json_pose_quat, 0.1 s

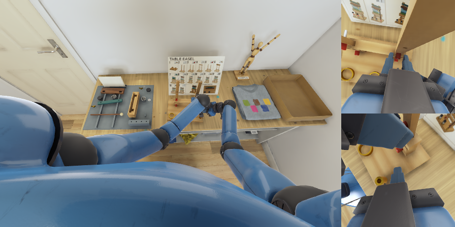R 603 -115 780, 16 61 -78, 97 -24 1, 0. L 630 -56 847, 54 9 -84, 16 -99 0, 27. Base. Camera 90 14 1593, 47 10 -87, 21 -98 0
{"right": {"position": [0.603, -0.115, 0.780], "rotation": [0.200, -0.742, -0.582, -0.265], "gripper": 0.000}, "left": {"position": [0.630, -0.056, 0.847], "rotation": [0.024, -0.955, -0.079, -0.286], "gripper": 0.027}, "base": [0.000, 0.000, 0.000]}

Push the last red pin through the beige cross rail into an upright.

{"right": {"position": [0.602, -0.115, 0.770], "rotation": [0.199, -0.744, -0.583, -0.258]}, "left": {"position": [0.614, -0.058, 0.864], "rotation": [0.025, -0.955, -0.079, -0.285]}}
